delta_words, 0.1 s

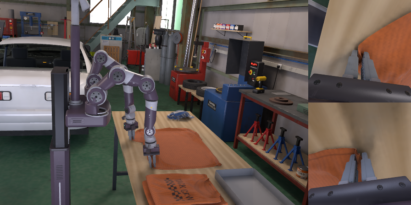R 49 820 1550, 14 99 1, -99 14 -3, 13. L -106 820 1940, 10 99 5, 87 -11 48, 13. Base. Camera 1654, 2 27 96, 100 -7 0

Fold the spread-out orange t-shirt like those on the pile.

R right 2 down 2 tipright 2 close 4 L left 4 up 4 away 5 tipaway 2 close 3 B500500500
